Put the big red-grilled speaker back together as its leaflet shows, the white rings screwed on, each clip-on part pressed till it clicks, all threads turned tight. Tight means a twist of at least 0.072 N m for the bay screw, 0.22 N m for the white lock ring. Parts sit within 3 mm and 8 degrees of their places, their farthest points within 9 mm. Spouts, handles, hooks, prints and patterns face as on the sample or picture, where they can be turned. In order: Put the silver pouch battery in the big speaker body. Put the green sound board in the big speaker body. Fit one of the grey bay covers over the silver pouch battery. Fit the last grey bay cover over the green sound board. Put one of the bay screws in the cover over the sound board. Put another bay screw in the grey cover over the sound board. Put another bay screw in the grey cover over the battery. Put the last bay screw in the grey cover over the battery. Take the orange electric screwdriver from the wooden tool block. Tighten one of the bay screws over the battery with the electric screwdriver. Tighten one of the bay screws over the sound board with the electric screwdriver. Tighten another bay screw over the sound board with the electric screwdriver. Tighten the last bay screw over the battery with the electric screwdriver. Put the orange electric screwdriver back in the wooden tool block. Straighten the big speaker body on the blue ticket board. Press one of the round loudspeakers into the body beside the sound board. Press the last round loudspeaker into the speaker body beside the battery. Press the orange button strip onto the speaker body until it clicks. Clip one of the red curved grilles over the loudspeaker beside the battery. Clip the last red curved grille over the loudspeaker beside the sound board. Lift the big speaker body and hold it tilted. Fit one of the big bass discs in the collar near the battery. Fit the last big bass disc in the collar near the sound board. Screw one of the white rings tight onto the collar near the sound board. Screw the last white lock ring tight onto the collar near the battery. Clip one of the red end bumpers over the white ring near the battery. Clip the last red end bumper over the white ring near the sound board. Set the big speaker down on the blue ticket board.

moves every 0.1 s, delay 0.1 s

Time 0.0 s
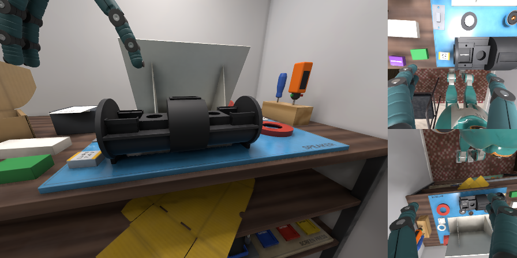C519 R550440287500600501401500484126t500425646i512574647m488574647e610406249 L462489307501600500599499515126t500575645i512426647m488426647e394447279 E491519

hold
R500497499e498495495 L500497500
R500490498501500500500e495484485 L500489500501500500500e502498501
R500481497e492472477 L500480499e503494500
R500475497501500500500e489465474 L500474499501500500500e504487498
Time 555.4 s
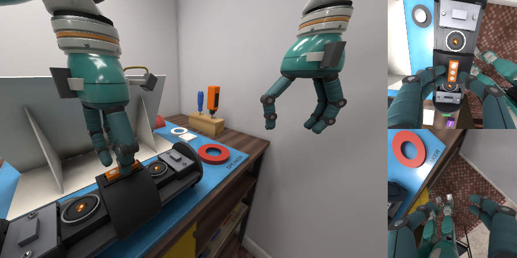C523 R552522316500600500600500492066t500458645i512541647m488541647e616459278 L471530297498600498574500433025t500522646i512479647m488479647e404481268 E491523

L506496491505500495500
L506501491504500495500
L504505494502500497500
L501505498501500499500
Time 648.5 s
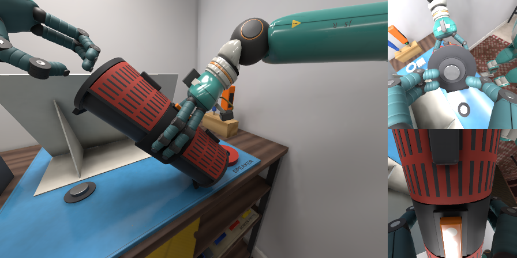C523 R487528317431572490515501401104t500439646i512560647m488560647e595484291 L456497312571569511493523403043t500531630i512471630m488470630e376465241 E491523

L500501499e502478498
Le503478499
Le503478499
Le504480499
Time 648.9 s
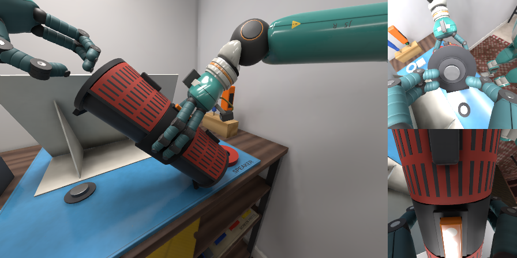C523 R487528317431572490515501401104t500439646i512560647m488560647e595484291 L456497312571569512493523403043t500531630i512471630m488470630e377453240 E491523

Le505480499
L500499499500500500500e506479499
Le506481501
Le507481501
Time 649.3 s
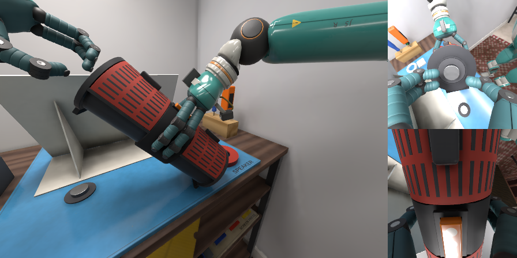C523 R487528317431572490515501401104t500439646i512560647m488560647e595484291 L456498312571569511493523403043t500531630i512471630m488470630e380444240 E491523

Le508481501
hold
Le503493500
hold
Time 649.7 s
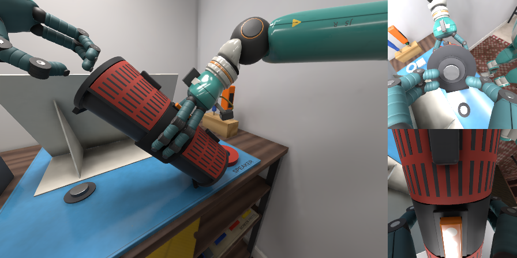C523 R487528317431572490515501401104t500439646i512560647m488560647e595484292 L456497312571569512493523403043t500531630i512471630m488470630e382438240 E491523

hold
hold
R501497500
R503495500
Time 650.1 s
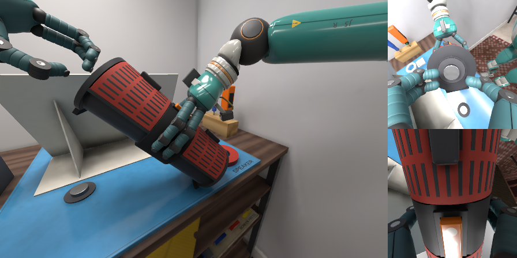C523 R487528317431572490515501401104t500439646i512560647m488560647e595484291 L456497312571569512493523403043t500531630i512471630m488470630e382438240 E491523

R507491501
R512485501
R517481500 L500500499
R521480493500500499500 L499504499500500502500
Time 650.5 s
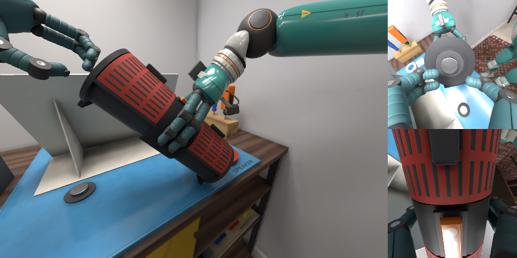C523 R491523317431572490515501401104t500439646i512560647m488560647e599481290 L456497312571569512493523403043t500531630i512471630m488470630e382438240 E491523

R522480485 L497509498500501505500e500503502
R520483479 L494516496501503509500e499506502
R516487478 L491524494501504513500e499508504
R511491483500500499500 L487534493501505517500e503503507
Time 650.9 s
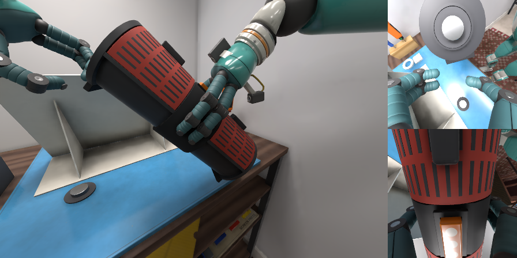C523 R499517310432572490515501401104t500439646i512560647m488560647e606477286 L453503311564576510488523403043t500531630i512471630m488470630e382439240 E491523

R507495490 L484542493501507521500e508497511
R503495496 L483544492501508523500e513494515
L483547491500509524500e516495519
L483548491499510524500e520497523
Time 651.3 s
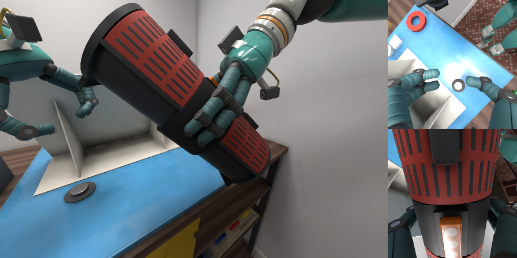C523 R501515306432573490515501401104t500439646i512560647m488560647e610474284 L445524307534594505468516407043t500531630i512471630m488470630e387439247 E491523

L483547491499509523500e523500526
L484545494498508520500e523504526
L485543499498506516500e522511525
L487535507499504510500
